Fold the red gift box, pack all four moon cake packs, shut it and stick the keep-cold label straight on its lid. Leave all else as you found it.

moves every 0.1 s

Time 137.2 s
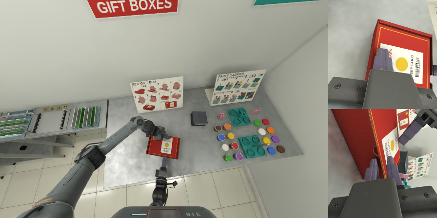C566 R498713251514540591507408539020e543640172 L507712285569569479484486402000e413634250 E500566

R501500501501500500480e504505511
R500504493499500500500e501502504
R498508483497500500500
R497513485
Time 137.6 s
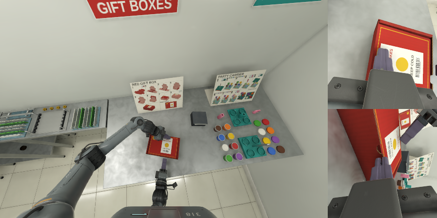C566 R497715248514541590507409540000e544641174 L507712286569569479484486402000e413634250 E500566

R499519494
R501516504e491503512
R502510509e497504512
R502504512e500502507 L500503499
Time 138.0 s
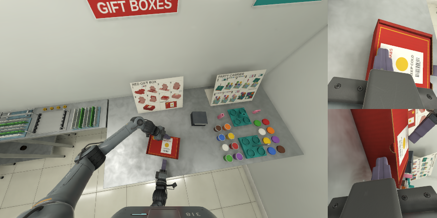C566 R498721248514541590507409540000e540642177 L507712286569569479484486402000e413634250 E500566

R501502512e502501503
R501501508e502501501
R501500503e502500500
Re501500501
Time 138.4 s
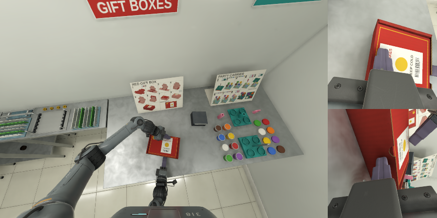C566 R498721252514541590507409541000e540642178 L507712286569569479484486402000e413634250 E500566

hold
hold
L498503495
L497503490
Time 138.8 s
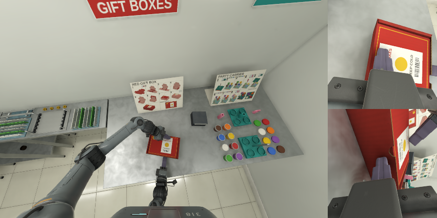C566 R498721252514541590507409541000e540642178 L506712285569569479484486402000e413634250 E500566

L496503485
L497503483
L497503481
L496503480
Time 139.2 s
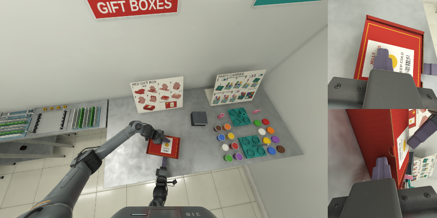C566 R498721252514541590507409541000e540642178 L505712278569570479484486402000e409635245 E500566

L496503479
L496503479
L497503480
L496503481
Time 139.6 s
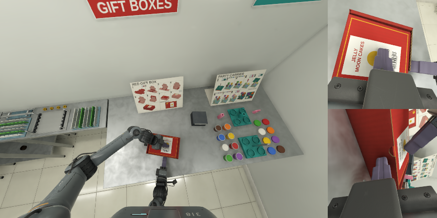C566 R498721252514541590507409541000e540642178 L504712269569570479484486402000e404636239 E500566

L497503481
L497503482
L497503483
L497503485
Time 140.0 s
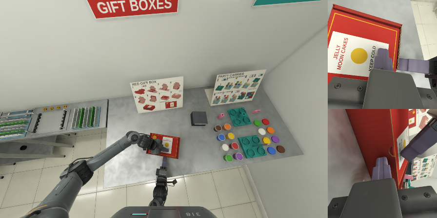C566 R498721252514541590507409541000e540642178 L502713262569569479484486402000e401637233 E500566

L498503490
hold
hold
hold
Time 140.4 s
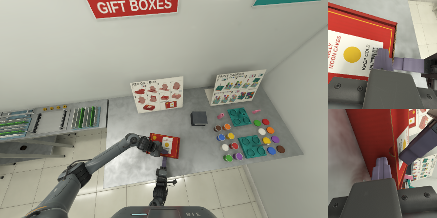C566 R498721252514541590507409541000e540642178 L502713259569569479484486402000e399637232 E500566

R510491485e514494479 L491482502
R523481472500500500540e529488460 L480464506500500501540
R535477475500500500540e543487463 L466467511500500500540
R542475490500500500540e548487471 L454480515500500500540
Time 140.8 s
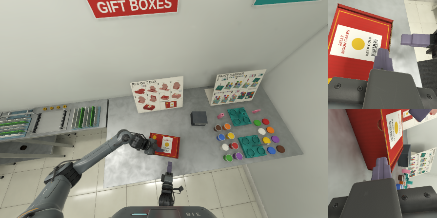C566 R509713243514542590507409541000e551639166 L491701263568570479485486402003e391632232 E500566

R545474497500499500540e549485475 L448485519500500500540
R546473497500500500540 L446487517500501500540
R546474497501500500540 L447488516499501499535
R542476498501500500529 L447488517
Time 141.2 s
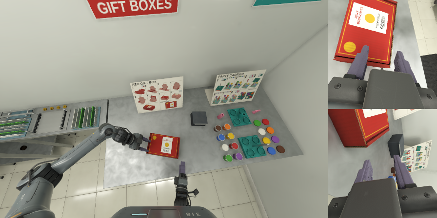C566 R529702242514542590507409541052e573632158 L467696270569570479484486402060e378622231 E500566

R526485498 L447488518500500500500
R509495499 L451489516
L469494509
L490498504
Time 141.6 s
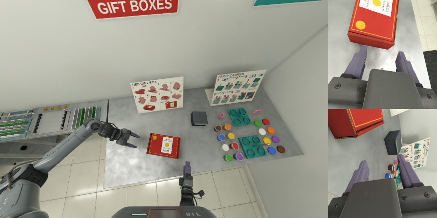C566 R534699242514542590507409541060e581629156 L450692276568570479484486402060e370614231 E500566

hold
hold
hold
hold
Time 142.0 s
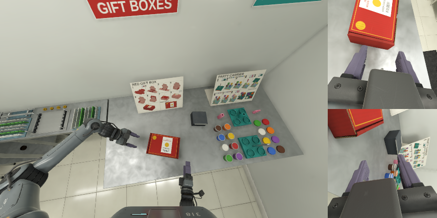C566 R534699242514542590507409541060e580629157 L450692276568570479484486402060e370614231 E500566

hold
hold
hold
hold
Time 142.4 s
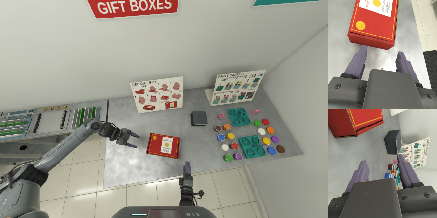C566 R534699242514542590507409541060e580629157 L450692276568570479484486402060e370614231 E500566

hold
hold
hold
hold
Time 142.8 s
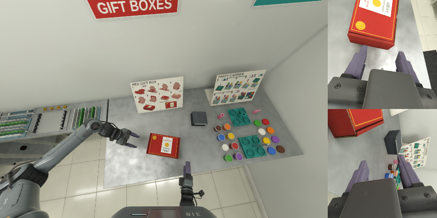C566 R534699242514542590507409541060e580629157 L450692276568570479484486402060e370614231 E500566

done
